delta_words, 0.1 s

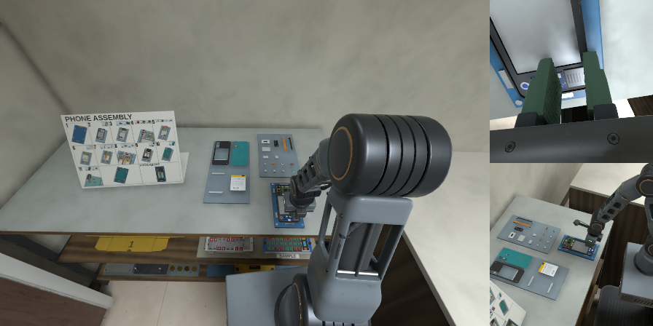R 184 648 370, 6 99 15, 100 -6 -2, 23. Base. Head -6 47. Camera 691, 0 73 68, 100 0 0

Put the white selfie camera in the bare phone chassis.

R up 5 away 4 close 5
